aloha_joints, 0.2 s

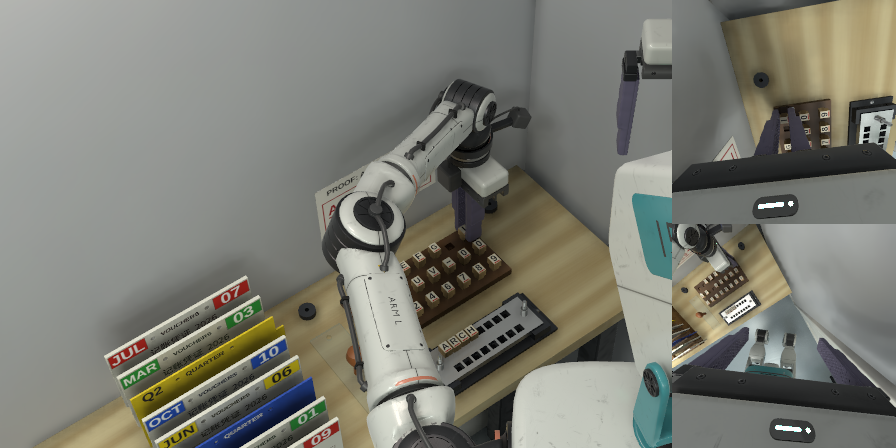R joints 145 0 -119 52 149 -107 46, 440 -32 1188, 0 0 -100, 0 -100 0, 128. L joints 97 22 -112 51 108 -79 -24, 615 219 813, 0 0 -100, -77 -63 1, 16. Torso joints 269. Camera -490 200 2149, 63 13 -76, 10 -99 -9
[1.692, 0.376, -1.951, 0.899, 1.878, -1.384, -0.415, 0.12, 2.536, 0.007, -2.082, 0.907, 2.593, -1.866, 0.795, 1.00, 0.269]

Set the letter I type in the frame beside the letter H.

[1.732, 0.375, -1.978, 0.906, 1.913, -1.397, -0.416, 0.00, 2.538, 0.009, -2.081, 0.910, 2.593, -1.866, 0.796, 1.00, 0.269]
